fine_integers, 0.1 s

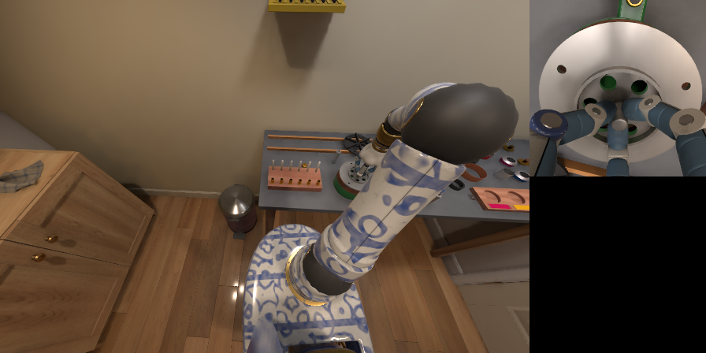R 397 -255 99, 1 -1 -100, 27 96 0, 7, tips 0 -10 146, 11 6 146, -10 6 146. Base. Camera 11 147 672, 56 -3 -83, -5 -100 0
39676,-25455,9935,4210,31030,-86,671,0,-967,14618,1113,601,14590,-1012,594,14618,0,0,0

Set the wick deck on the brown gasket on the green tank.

39781,-25473,9513,4344,31005,-223,1384,0,1014,13425,-1473,-790,12706,1576,-890,12723,-7,18,0
